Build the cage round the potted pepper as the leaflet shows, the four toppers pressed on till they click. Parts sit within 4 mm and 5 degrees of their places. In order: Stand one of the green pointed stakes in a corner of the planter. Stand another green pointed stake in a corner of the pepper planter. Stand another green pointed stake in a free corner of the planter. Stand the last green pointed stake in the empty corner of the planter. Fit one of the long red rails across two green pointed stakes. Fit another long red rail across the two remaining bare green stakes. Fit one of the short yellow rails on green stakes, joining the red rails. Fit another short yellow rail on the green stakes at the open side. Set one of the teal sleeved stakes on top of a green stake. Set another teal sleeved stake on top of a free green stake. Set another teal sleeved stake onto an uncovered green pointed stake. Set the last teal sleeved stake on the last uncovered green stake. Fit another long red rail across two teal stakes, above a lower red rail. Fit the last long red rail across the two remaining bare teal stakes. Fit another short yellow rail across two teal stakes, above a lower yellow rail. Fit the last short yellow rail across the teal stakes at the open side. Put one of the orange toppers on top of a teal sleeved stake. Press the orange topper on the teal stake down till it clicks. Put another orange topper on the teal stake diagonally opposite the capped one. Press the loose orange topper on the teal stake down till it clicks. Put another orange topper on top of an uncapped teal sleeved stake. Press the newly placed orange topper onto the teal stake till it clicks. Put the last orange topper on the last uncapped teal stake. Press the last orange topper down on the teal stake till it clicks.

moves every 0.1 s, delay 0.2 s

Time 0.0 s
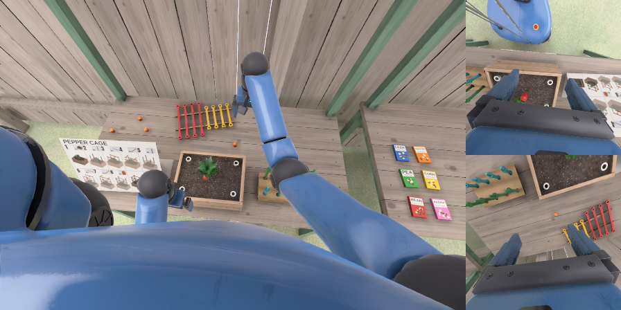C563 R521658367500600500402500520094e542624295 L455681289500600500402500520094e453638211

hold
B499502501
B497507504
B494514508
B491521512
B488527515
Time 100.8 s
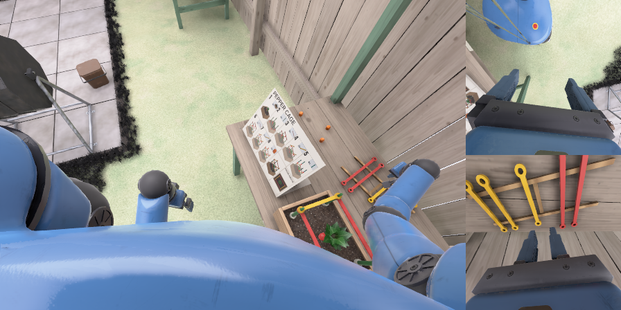C563 R681710322531593520446500584027e601634265 L455682289500600500402500520094e453638211

R499520500e500520500 L500519500e500520500
R500519500e500520500 L500519500e500520500
R500514500e499521499 L500515500e500521501
R500506500e498515499 Le500514501
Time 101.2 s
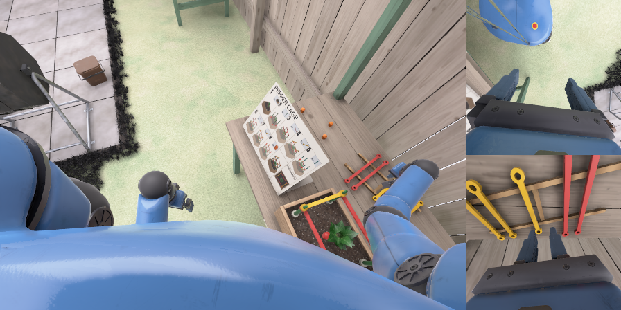C563 R681710323531593520446500584027e601634265 L455683289500600500402500520094e452638211

hold
hold
hold
hold
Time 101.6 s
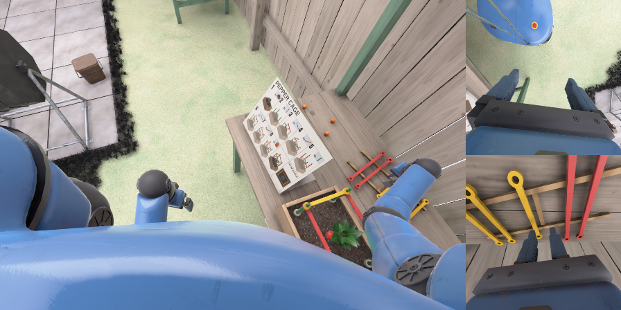C563 R681708322531593520446500584027e600634264 L455680289500600500402500520094e452638211

R501501492
R502503484499499501500
R502507484
R502511488500499500500
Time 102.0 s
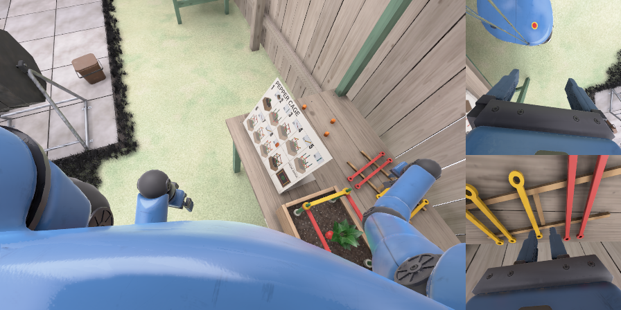C563 R681709321531593520446500584027e600635264 L455681289500600500402500520094e452638211

R501514494500499500500
R500512498
R500507500
R500502500
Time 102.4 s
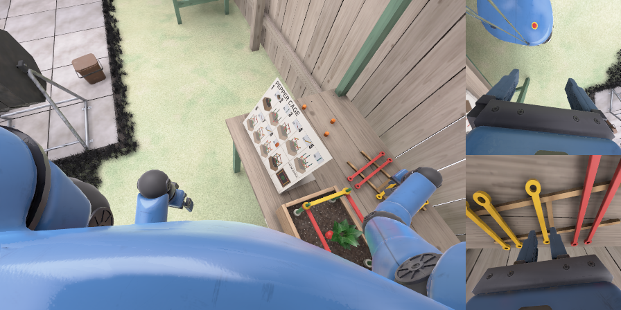C563 R682713316530593520444500583027e601635262 L455681289500600500402500520094e452638211

hold
hold
R500508500
R500516500500500500473
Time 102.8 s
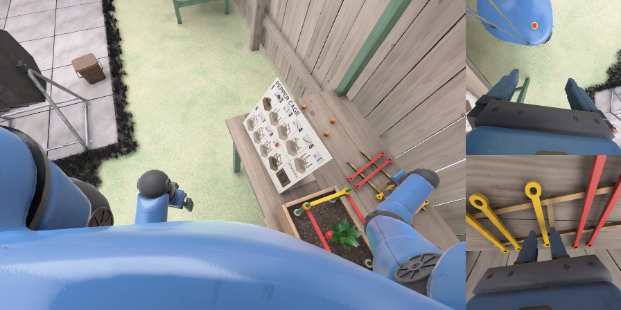C563 R682715316530593520444500583027e601635262 L455681289500600500402500520094e452638211

R500517500
R500514500
R500507500
hold
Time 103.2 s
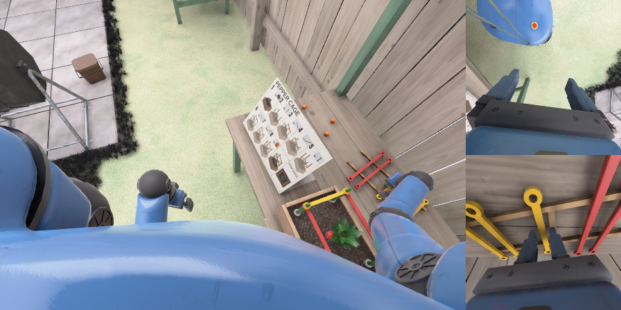C563 R682721316530593520444500583020e604633264 L455681289500600500402500520094e452638211

hold
hold
hold
L500500500
hold
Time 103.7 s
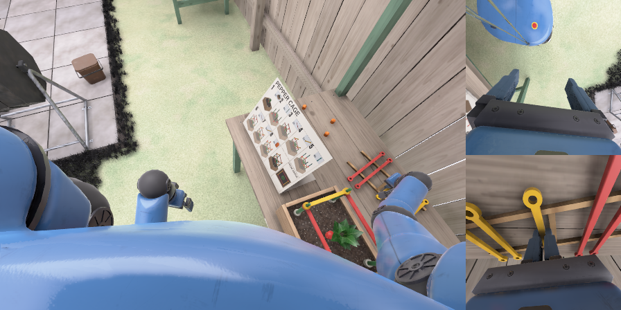C563 R682722316530593520444500583011e605631265 L455681289500600500402500520094e453638211

hold
R500490500
R500477501
R500466507500498500500
R499462515500496500500
R499467528500494500500
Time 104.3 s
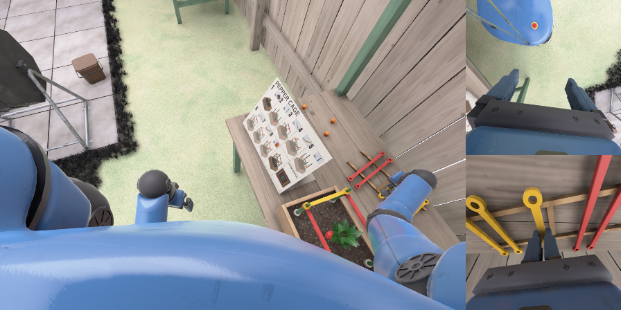C563 R682715316530593520444500583011e602634263 L455681289500600500402500520094e452638211

R497474539500491500500
R488478541500489500500
R478479536500488500500
R467478527500488500500
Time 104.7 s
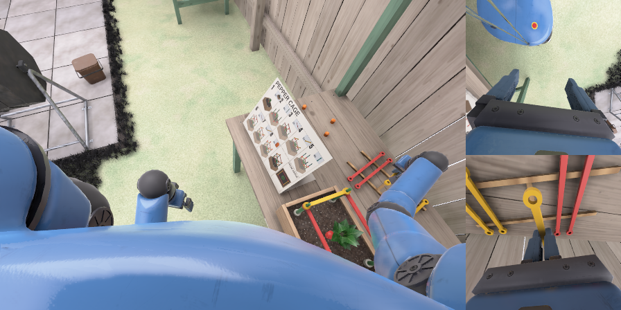C563 R681702330528593523435500576011e603632267 L455681289500600500402500520094e452638211

R458478518500489500500
R456480512501490500500
R459482510501491501500
R469487507500493501500
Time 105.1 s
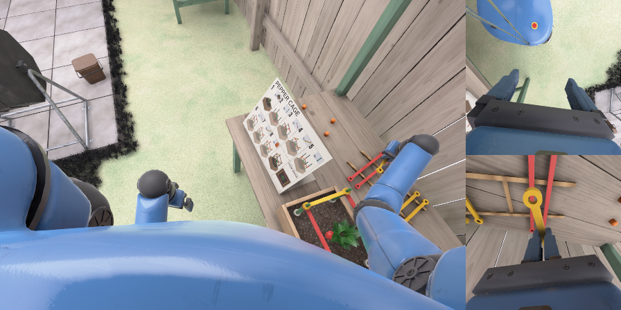C563 R665692341523593527423501564011e596634269 L455681289500600500402500520094e452638211

R480492505499495500500
R490496503500497500500
hold
R500500499
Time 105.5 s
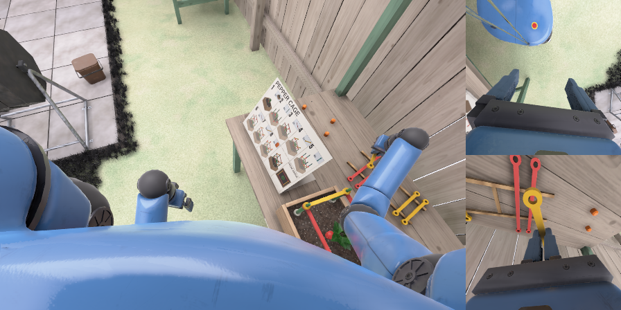C563 R653687344521593530417501556011e589638267 L455681289500600500402500520094e452638211

hold
L500499500
R500495500e500495501 L500495500e500495500
R500487500e500487501 L500487500e500487500
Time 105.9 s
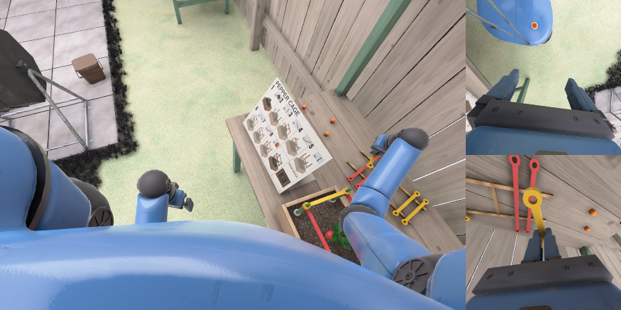C563 R653687344520593530417500555011e588639267 L455681289500600500402500520094e452638211

R500479500e501480501 L500480500e500481500
R500475500e501478501 L500476500e500480501
R500474500e501479501 L500474500e500480501
R500477500e500479500 L500477500e500480501
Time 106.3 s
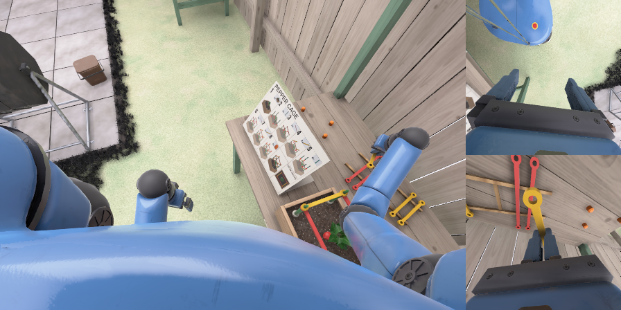C563 R653686344520593530417500555011e588640267 L455680289500600500402500520094e452639211

R500482500e500479500 L500483500e500479499
R500490500e500483500 L500490500e500482498
hold
hold
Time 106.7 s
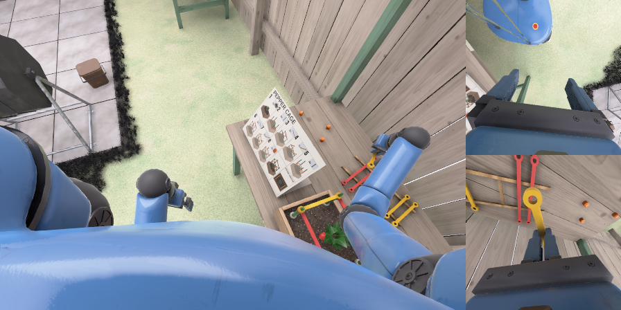C563 R653686344520593530417500555011e588640267 L455680289500600500402500520094e452639211

hold
hold
hold
B500500498
B500502494
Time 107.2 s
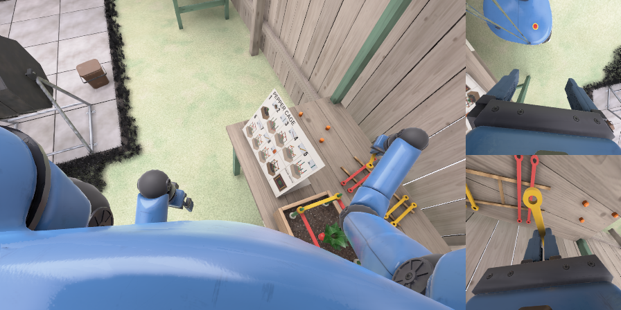C563 R653687344520593530417500555011e588639267 L455681289500600500402500520094e452638211

B499504487
B498507479
B498509471
B498510465
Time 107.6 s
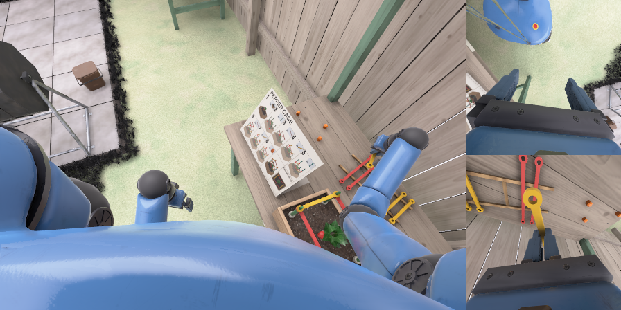C563 R653687344520593530417500555011e588639267 L455681289500600500402500520094e453638210

B497512459
B497514453
B497516447
B497517442
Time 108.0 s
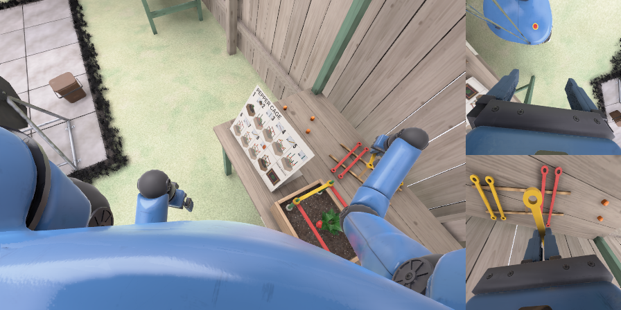C563 R653687344520593530417500555011e588639268 L455681289500600500402500520094e453638210

L499500500 B496519437
B496520432
B496521428
B496522425
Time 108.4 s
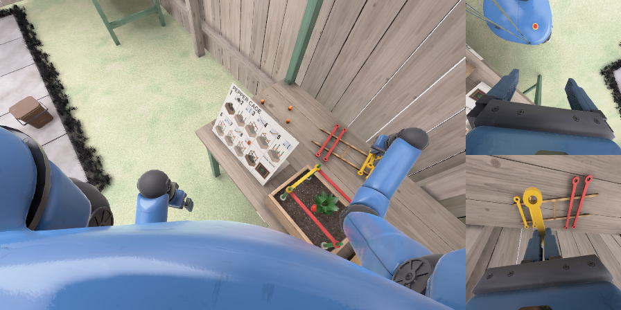C563 R653687344520593530417500555011e588639269 L455681289500600500402500520094e454638210

B495523422
B495524421
B496524419
B496524418
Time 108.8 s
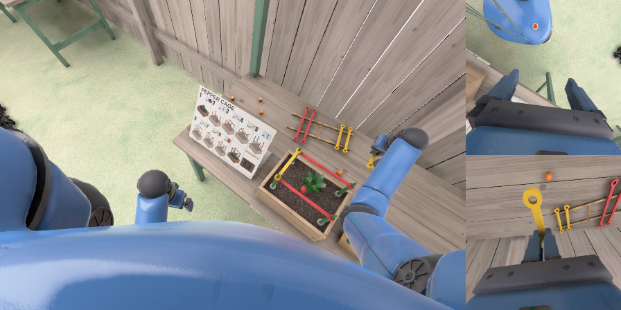C563 R653687344520593530417500555011e588639269 L455681289500600500402500520094e454638209

B496524418
B496524419
R500500500 B496524419
B495523421
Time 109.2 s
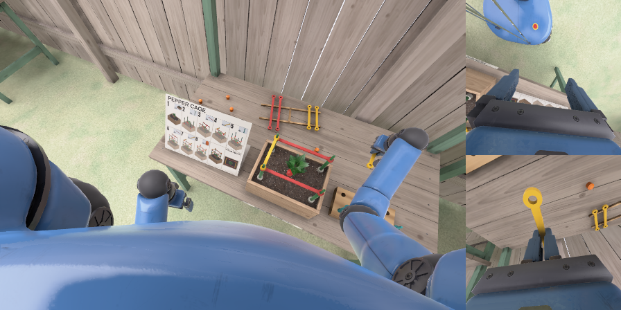C563 R653687344520593530417500555011e588639270 L455681289500600500402500520094e454638209

B495523423
B496522427
B496521431
B496519434
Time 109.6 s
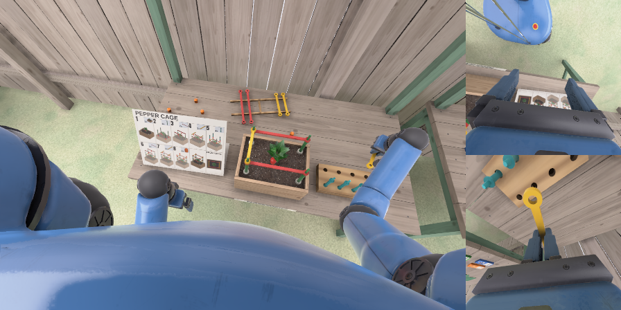C563 R653687344520593530417500555011e588639269 L455681289500600500402500520094e454638210

B496518438
B497517444
B497515450
B497513455
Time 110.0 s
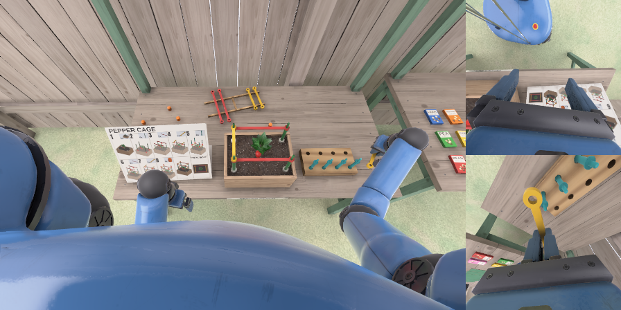C563 R653687344520593530417500555011e588639268 L455681289500600500402500520094e454638210

B498511462
B498509469
B498507475
B498505482
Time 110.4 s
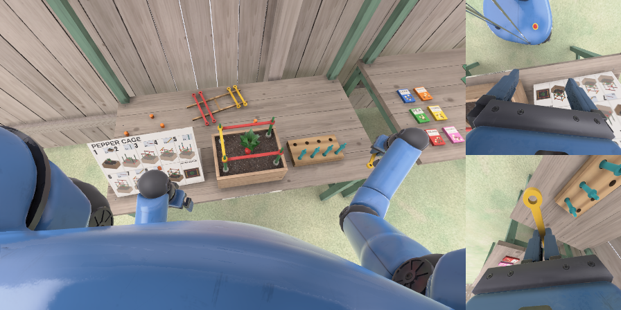C563 R653687344520593530417500555011e589639268 L455681289500600500402500520094e453638210

B499503489
hold
hold
R498500501
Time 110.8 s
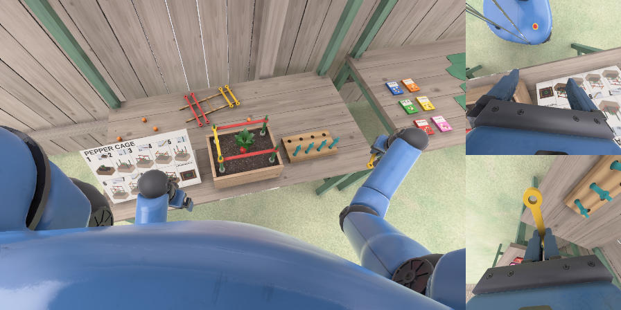C563 R653687344520593530417500555011e588639267 L455681289500600500402500520094e453638211

R488496503500497500500
R475492505500494500500
R462489507500492500500
R454487508500491500500
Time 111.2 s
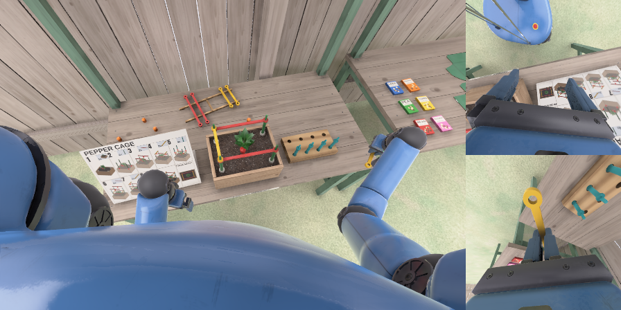C563 R649686345519593531415500553011e587639266 L455681289500600500402500520094e452638211

R451485510500490500500
R449485510500489501500
R449486510500489501500
R450486510500489500500
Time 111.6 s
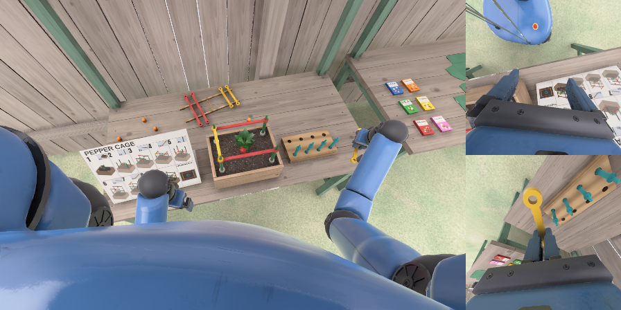C563 R629680349515593533408501540011e580642264 L455681289500600500402500520094e453638211

R450486510500489500500
R449485510500489501500
R449486509500489501500
R450486509500489500500
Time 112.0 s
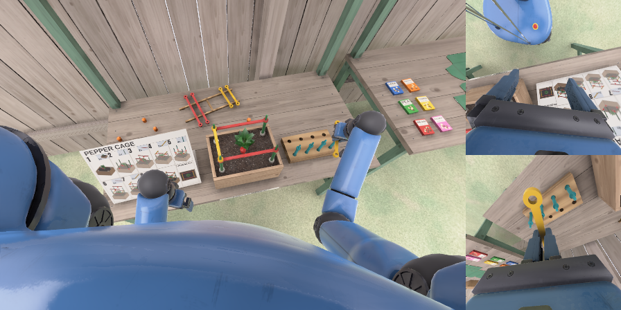C563 R606674354509593535403501524011e572644263 L455681289500600500402500520094e452638211

R450486509500489500500
R450485509500489501500
R450485509500490501500
R450486509500490500500
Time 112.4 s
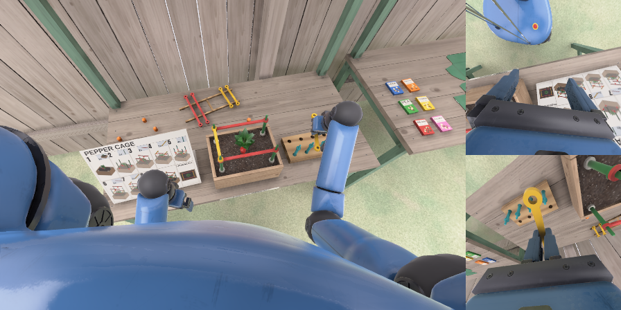C563 R584667358503593536400501508011e567644264 L455681289500600500402500520094e452638211

R450486509500489500500
R451487508500489501500
R455494507500490501500
R462503507500492500500
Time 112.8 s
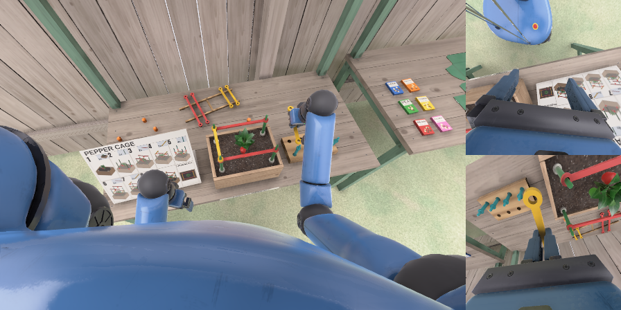C563 R562661362498593536400501492011e562643269 L455681289500600500402500520094e452638211

R472516505500494500500
R483526503500496501500
R492527501
R498521499
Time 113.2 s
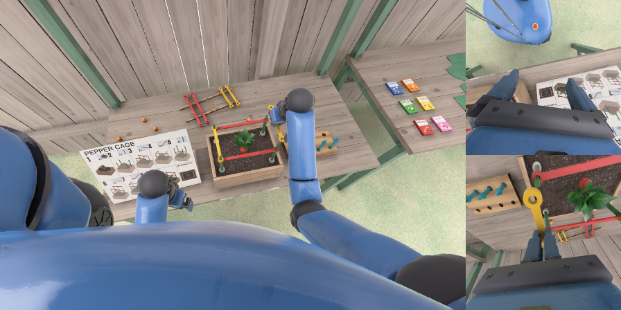C563 R547665365493593535402500481011e557642271 L455681289500600500402500520094e453638211

R500511499
R501503500
hold
hold
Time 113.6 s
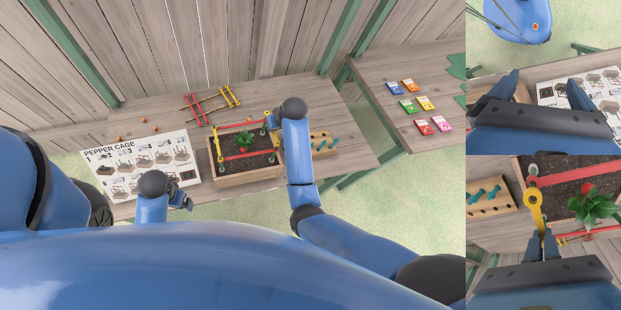C563 R545673365492593535402500480011e556643269 L455681289500600500402500520094e452638211

R501502500500500499500
R501504500
R500507499
R500510499
R500511500
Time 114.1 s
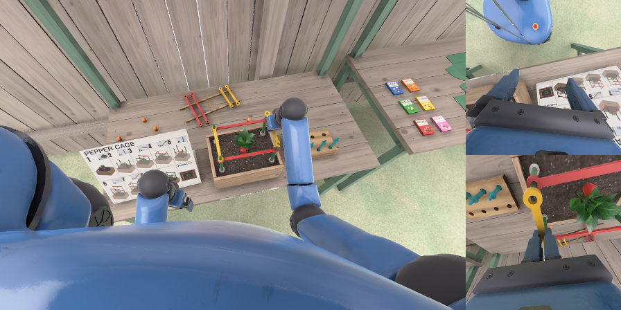C563 R546674365493593535402501480011e557643268 L455681289500600500402500520094e453638211

R500510500
R500510500
R500510500
R500509500
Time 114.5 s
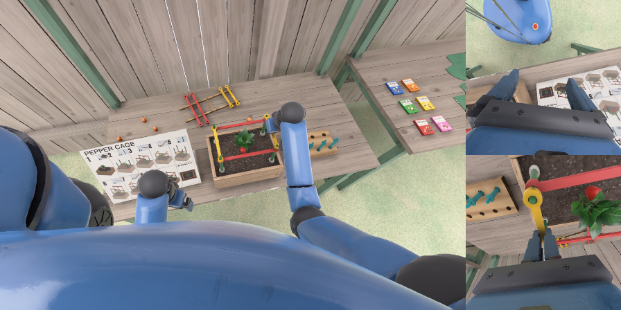C563 R546678365493593535402501480011e557643267 L455681289500600500402500520094e453638211

R500507500
hold
hold
hold
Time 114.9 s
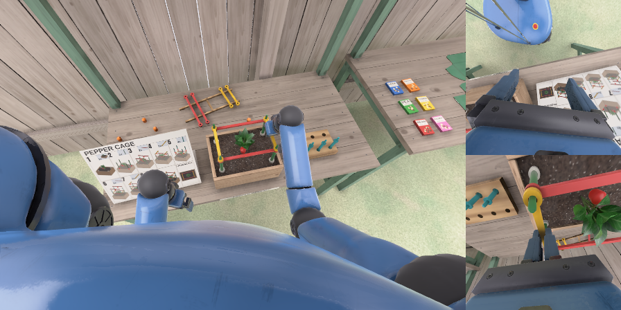C563 R546682365493593535402501480011e557644266 L455681289500600500402500520094e452638211

hold
R500501500500500500510
hold
hold
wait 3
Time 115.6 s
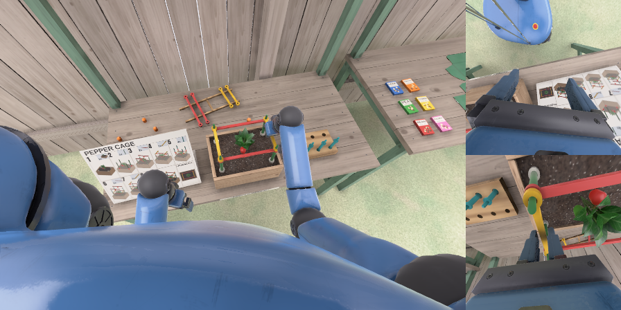C563 R546683365493593535402500480021e557644266 L455681289500600500402500520094e453638211

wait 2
R500488499
R501477500
R504473501500501500500
R509476501501503500503
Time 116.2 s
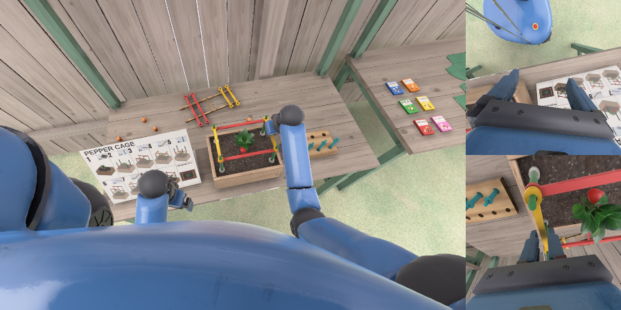C563 R546679364493593535402501480021e557644266 L455681289500600500402500520094e452638211

R517488500502505500500
R525502500502507501505
R534514501503510501500
R539521502504512500508
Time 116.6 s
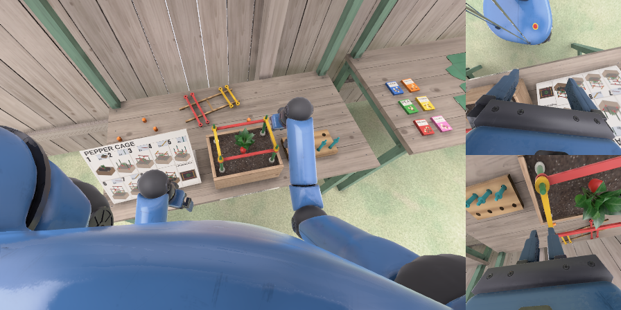C563 R551672365495593537401501486021e558643268 L455681289500600500402500520094e453638211

R542525501505512500500
R542526501505512500500
R541527501504512500500
R538529501504511499503
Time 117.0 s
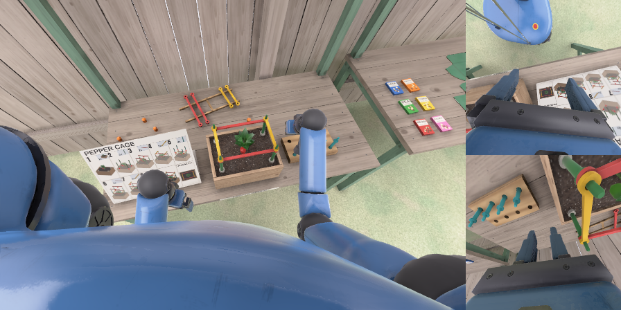C563 R569681365501590543400500503029e561645263 L455681289500600500402500520094e452638211

R529533501503508499500
R518535500502505499500
R508529500501503500500
R502520499
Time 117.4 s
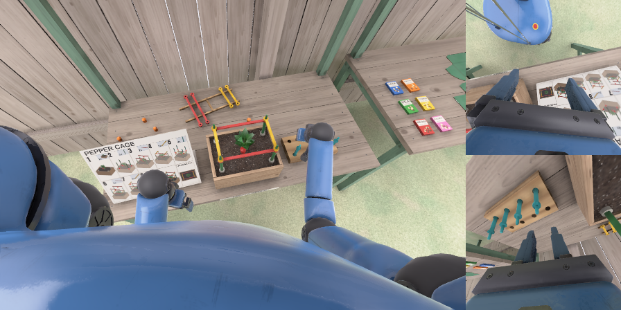C563 R583695366508588547402500517032e564646260 L455681289500600500402500520094e452638211

R500509500
hold
R500500500
hold
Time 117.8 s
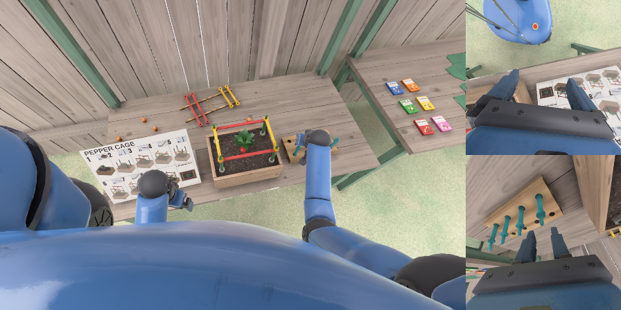C563 R585703366509588547402500519032e565646259 L455681289500600500402500520094e453638211

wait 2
R500510499
R500521499500500499468
R500522500
R500517500
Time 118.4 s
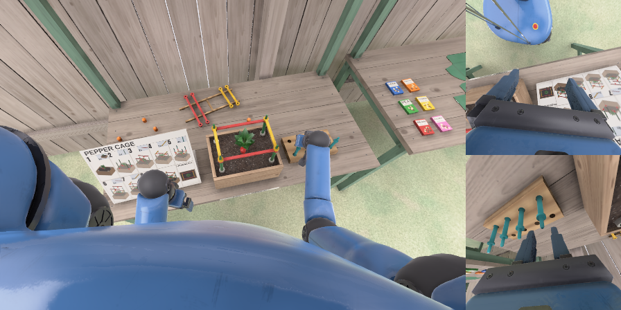C563 R585706365509588547402500519032e565646260 L455681289500600500402500520094e453638211

R500510500
hold
hold
hold
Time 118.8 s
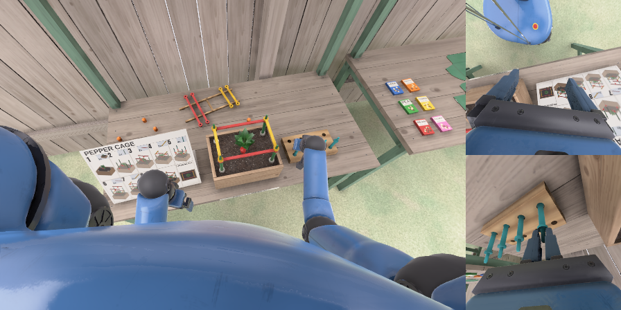C563 R585713365510588547402501519008e565646261 L455681289500600500402500520094e452638211

hold
hold
R500487500
R500472500
R498458500500499500500
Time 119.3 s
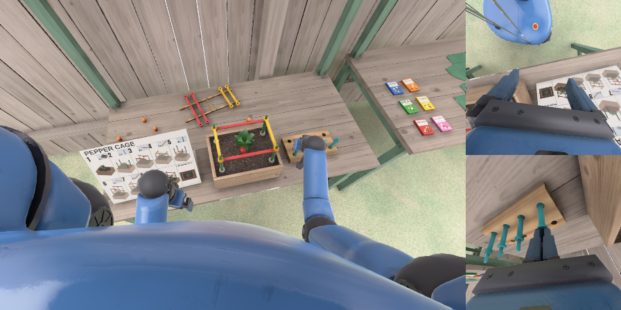C563 R585712365510588547402501519007e565646261 L455681289500600500402500520094e452638211

R496450500500498500500
R490448501500495500500
R483448502500491500500
R476451502500486500500
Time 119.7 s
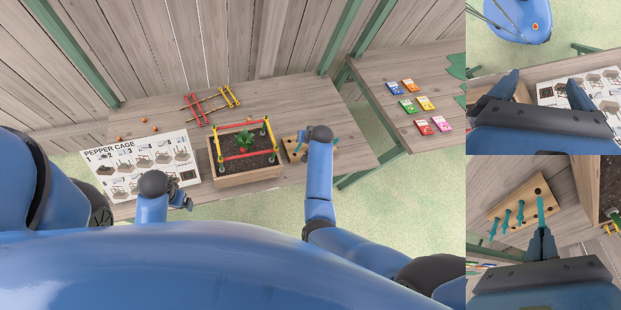C563 R584693366509587548401501517007e564646259 L455681289500600500402500520094e452638211

R471453503500483501500
R468454503500482501500
R465455503500482500500
R463458503500481500500
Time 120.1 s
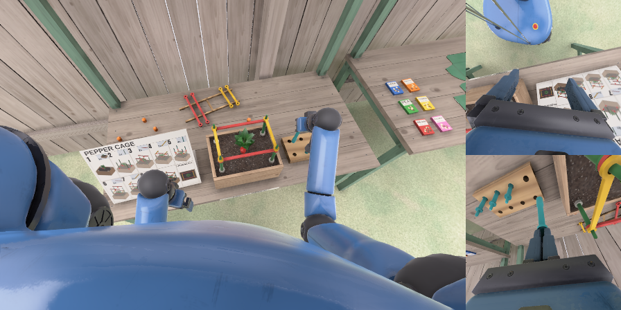C563 R573671366498587549400500495007e564645262 L455681289500600500402500520094e452638211

R462461503500480500500
R460464503500481500500
R458469503500481501500
R456473502500481501500
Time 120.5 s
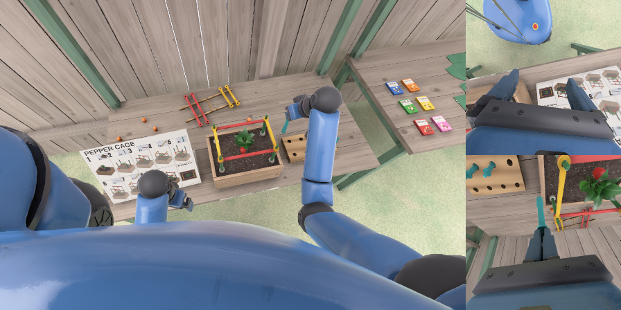C563 R556653368485587546406501467007e562642270 L455681289500600500402500520094e452638211

R454477502500481500500
R452482502500481500500
R450486502499481501500
R448490503500481501500
